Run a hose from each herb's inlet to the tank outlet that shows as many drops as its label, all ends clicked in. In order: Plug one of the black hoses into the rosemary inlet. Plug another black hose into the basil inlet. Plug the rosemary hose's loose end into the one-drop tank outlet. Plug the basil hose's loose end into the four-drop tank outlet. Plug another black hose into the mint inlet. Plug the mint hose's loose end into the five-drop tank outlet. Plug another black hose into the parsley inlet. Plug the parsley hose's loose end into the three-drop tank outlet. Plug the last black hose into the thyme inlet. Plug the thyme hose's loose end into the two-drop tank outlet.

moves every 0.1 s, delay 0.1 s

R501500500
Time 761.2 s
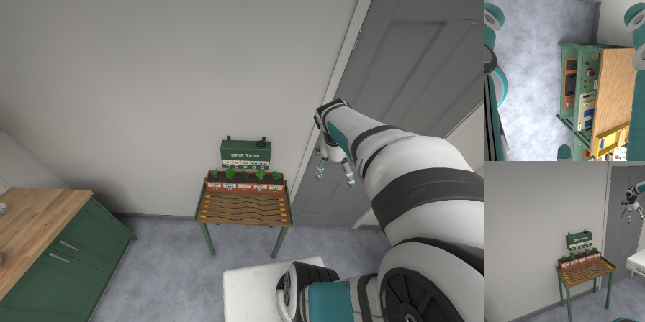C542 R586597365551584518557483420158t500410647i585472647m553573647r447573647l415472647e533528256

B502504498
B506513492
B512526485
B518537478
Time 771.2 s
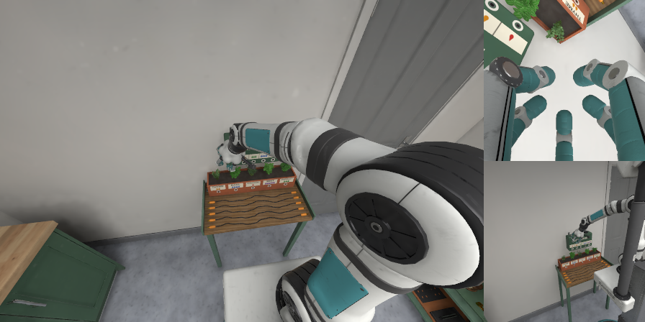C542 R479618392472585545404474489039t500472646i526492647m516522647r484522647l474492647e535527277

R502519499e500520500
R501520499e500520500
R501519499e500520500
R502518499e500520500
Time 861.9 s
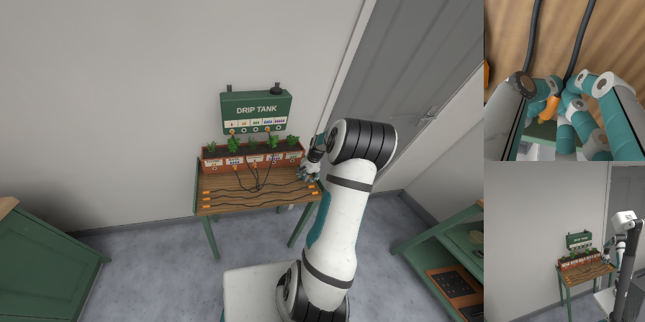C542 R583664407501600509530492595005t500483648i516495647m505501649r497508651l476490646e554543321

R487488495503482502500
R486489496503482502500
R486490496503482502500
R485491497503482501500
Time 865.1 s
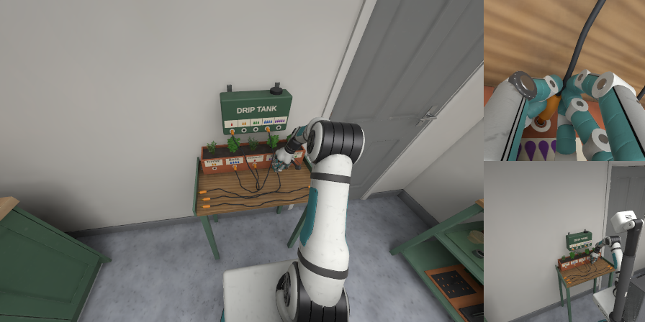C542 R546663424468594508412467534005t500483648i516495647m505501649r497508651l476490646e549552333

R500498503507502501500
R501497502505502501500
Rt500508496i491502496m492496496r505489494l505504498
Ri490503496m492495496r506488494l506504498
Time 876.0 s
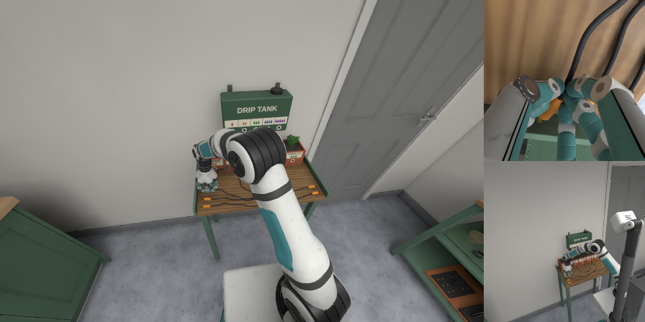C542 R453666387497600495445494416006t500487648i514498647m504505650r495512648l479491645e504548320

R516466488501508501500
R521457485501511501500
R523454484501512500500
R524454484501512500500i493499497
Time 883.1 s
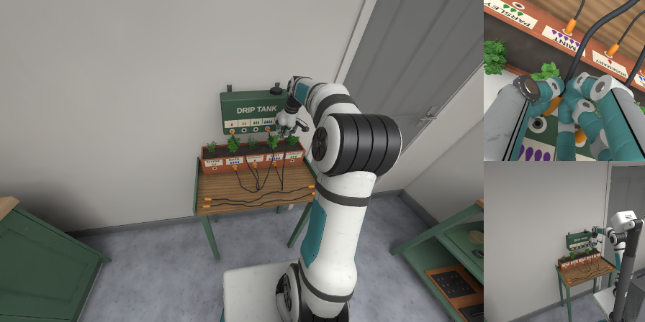C542 R546606427497597526405489529005t500486648i514497647m505504649r495511647l479491645e540535310

R500499506503498500500
R499499506
R500499506
R500498505501500500500
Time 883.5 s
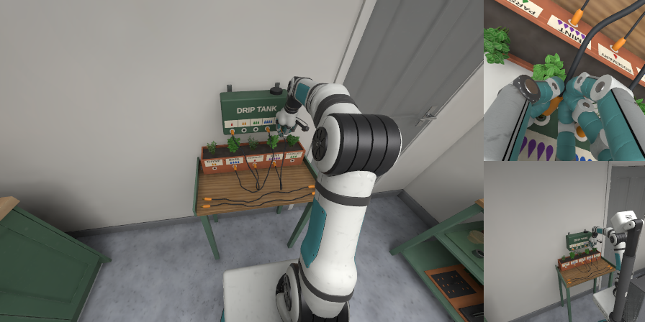C542 R546606430496596529404488526005t500486648i514497647m505504649r495511647l479491645e540536311

R500498503504500500500
R500498502507500501500
R500498501506500501500i492501496m494494496r502493497l501502499
Rt500509496i491501496m493493495r503492496l502502499
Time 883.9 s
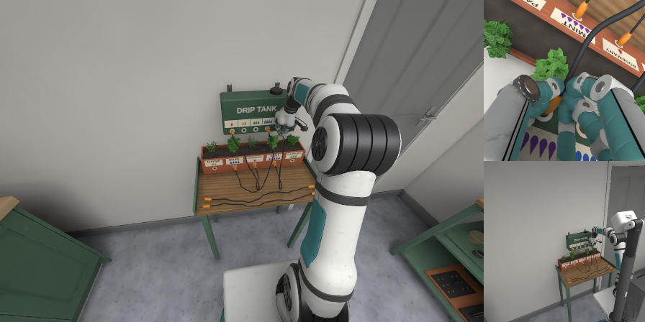C542 R546606432495594534404486526006t500486648i514497647m505504649r495511647l479492645e540534309

Rt500510495i490502495m492492494r503491495l503502498
Ri489502495m492491494r504490495l504503498
Rt500511494i488502494m491490493r504489494l505503497
R501499501502500500500t500512494i486503493m490489492r505488493l506504497
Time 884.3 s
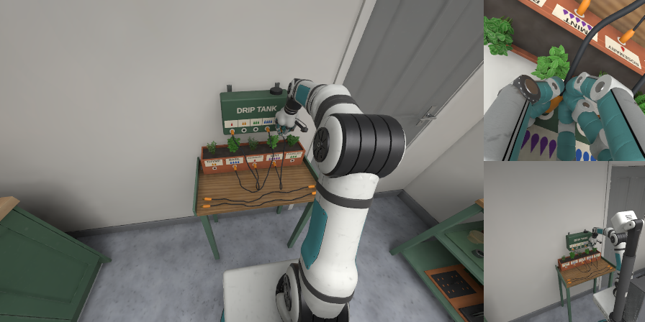C542 R546606432495593535404486526005t500486649i514497647m505504650r495511647l479492645e540534309

R500500502508500501500t500513493i485503492m489488491r506487492l508504496
R500500503514500502500
R499499504514500502500t500511494i489502494m492491493r504490494l503503498
R498498507512500502500t500510495i490502495m492492494r503491495l501503499
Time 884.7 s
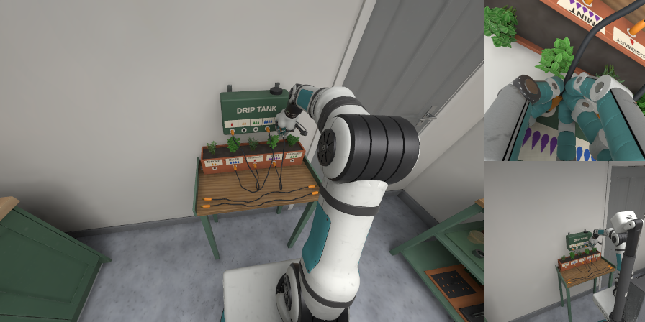C542 R546606433494587549405480523005t500486649i514497647m505503649r496511647l482492644e540532304

R498498511
R498497514503500500500
R497497516t500511495i489502494m491492494r504491495l501501500
R497498514t500512494i487503493m491491493r505491494l502501499
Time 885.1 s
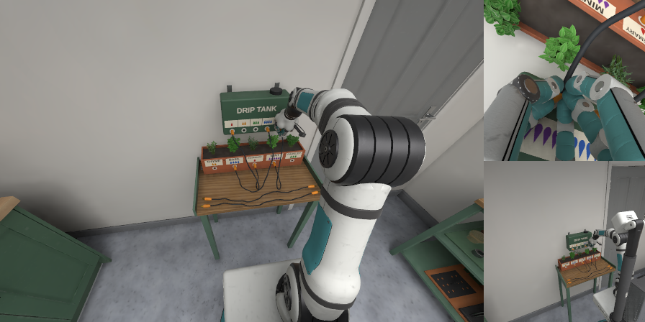C542 R545606436493585552405479522005t500485649i515495648m505502649r495509646l482494643e540532305

R497498514t500514493i485504492m489490492r506490494l503501499
R497498514t500515492i484505491m488489491r506490493l504501498
hold
hold
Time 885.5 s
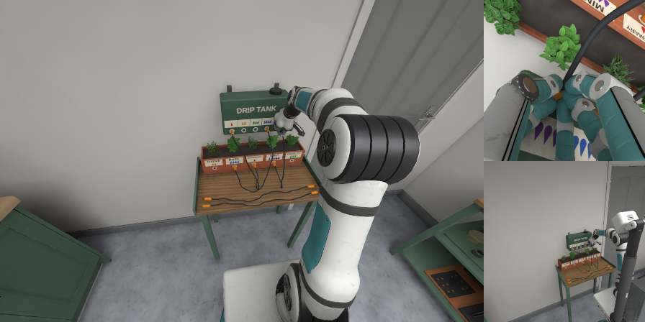C541 R544605437494585552405479523005t500483650i514495648m506501649r496507645l486495642e539533306

R498499513
hold
hold
Rt500514493i489504494m491494495r503496497l496499502
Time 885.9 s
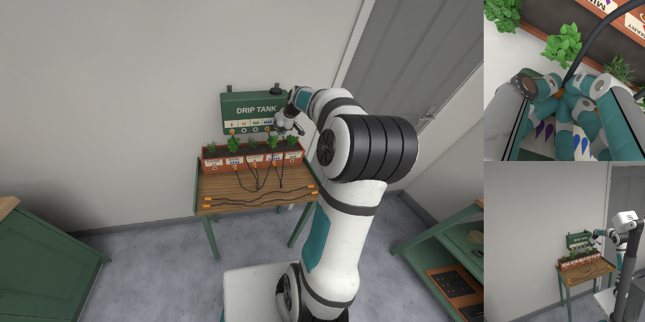C542 R544605437494585552405479523005t500482650i515495648m506502649r496506645l486495642e539533306

hold
R499500506
R500501498
R501501496
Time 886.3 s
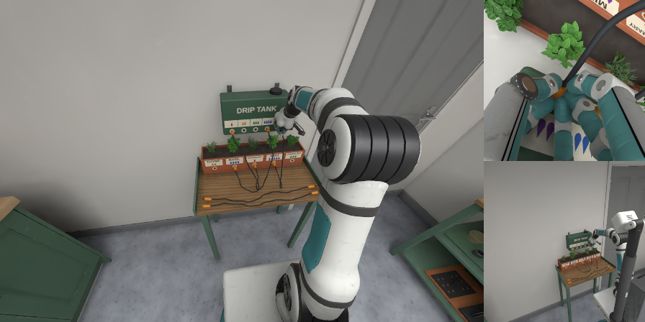C542 R545605436493584553405478522005t500483649i515496648m506504650r495504644l483494643e540532304

R501500495t500513494m491492494
Rt500509495i493501496m495496496r502501499l498500501
R500499496t500498497i503497498m503507498r496509501l495498502
R500497494t500489498i511494499m510516497r491516502l492497503
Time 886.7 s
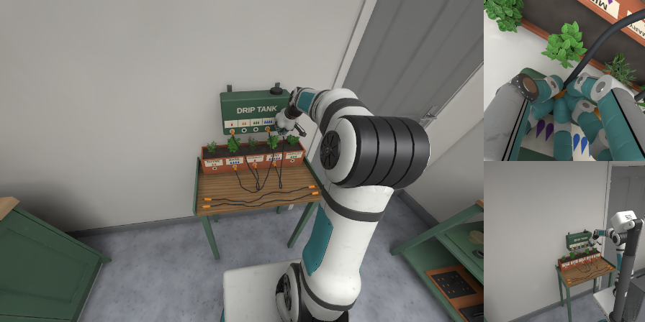C542 R545605435493584554405478522006t500484648i515498647m505506650r493506645l481494644e540531301

R500493492t500487499i513493500m513519499r491516502l492497503
R502487489t500489500i513493501m510514499
R503483485t500496500i506497501
R504484480502504501500i502499500l499500500
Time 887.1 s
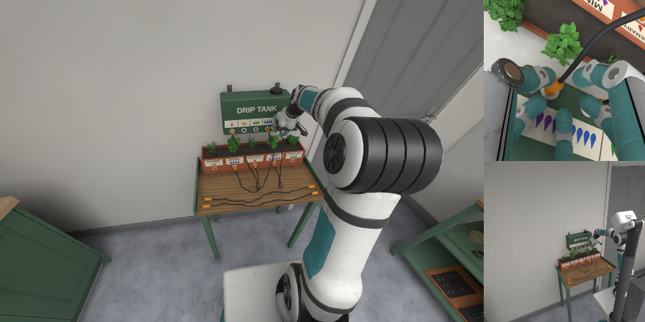C542 R546599429493583555405478522039t500472647i527491647m516522647r484522647l474491647e539530297

R505488474504508503500
R508488468506512504500i499501500
R511487463508515505500
R515487461507516506500
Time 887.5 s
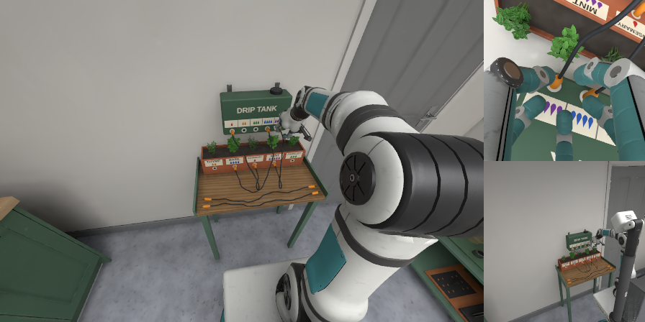C542 R549594415500577564413468538039t500472647i527491647m516523647r484522647l474491647e538527279

R519488461505516506500
R524490466499515506500
R527491472493514506500
R531494478491515506500
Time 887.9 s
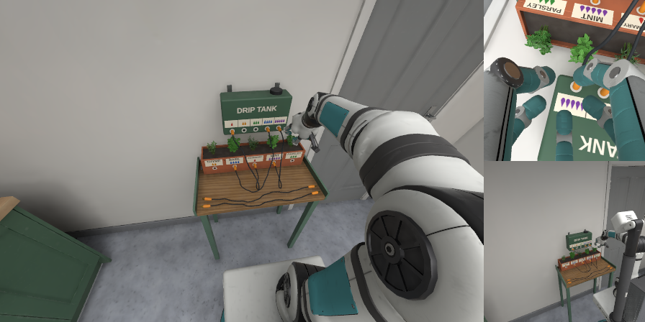C542 R559590402506578562425462555039t500472647i527491647m516523647r484522647l474491647e535527265

R535496481492515506500
R540500484495516506500
R543505486498517506500
R541515490501517506500
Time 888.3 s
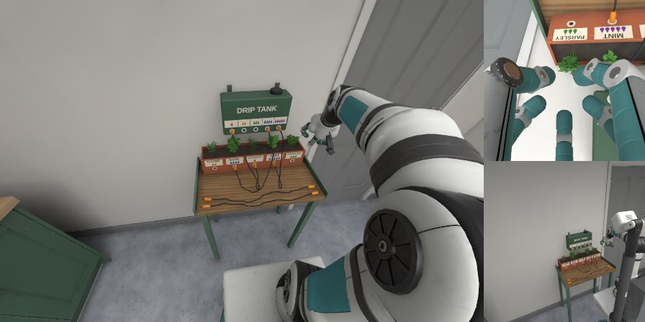C542 R576590394512583554445460574039t500472647i527491647m516523647r484522647l474491647e534527265

R536527493502518505500
R527537496502518505500
R519542498502517506500
R513544499502517507500
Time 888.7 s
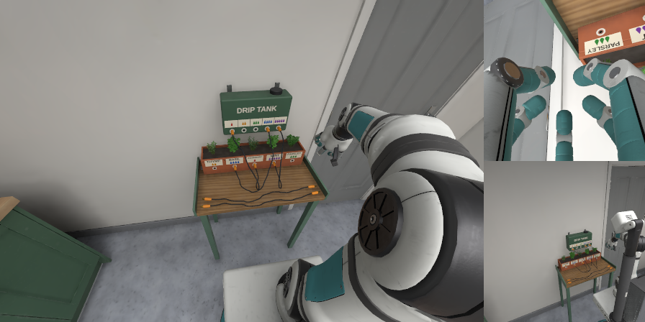C542 R589608392519583552474453584039t500472647i527491647m516523647r484522647l473491647e536526270

R509545500502516507500
R506544502500516508500
R504543503497515509500
R503540503494514510500
